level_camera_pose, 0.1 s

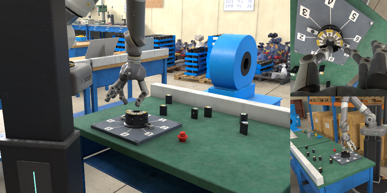R -63 393 1370, -8 100 3, -93 -8 35, 34, tips 0 -30 176, 30 103 172, 0 27 178, -30 105 172. Base. Camera 512, 0 26 96, 100 1 0
R484598593492600503407492535034t500500500i500500500m500500500r500500500 B500500500

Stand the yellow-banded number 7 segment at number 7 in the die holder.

R490597603492600503408491539042t500496500i500516490m500504500r500514490
